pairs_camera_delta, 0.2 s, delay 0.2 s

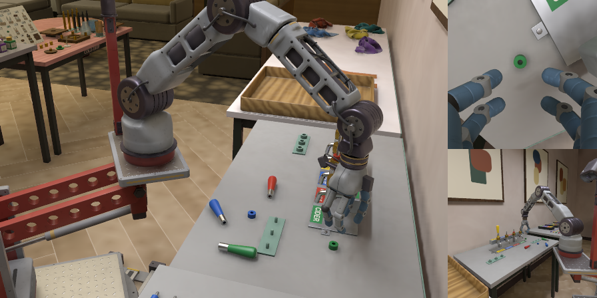R 281 166 1045, -2 89 45, 76 -28 59, 43, tips 18 -29 147, 18 29 147, -18 30 146, -18 -29 146. Base. Camera 700, 2 -89 -45

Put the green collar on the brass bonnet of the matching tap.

position x=-2 y=+35 z=+12 rotation rx=-0.5 ry=+1.5 rz=+0.5 grip=+1 thumb thumb_x=+0 thumb_y=-1 thumb_z=+0 index index_x=+0 index_y=+0 index_z=+0 middle middle_x=+0 middle_y=+0 middle_z=+0 ring ring_x=+0 ring_y=+0 ring_z=+0
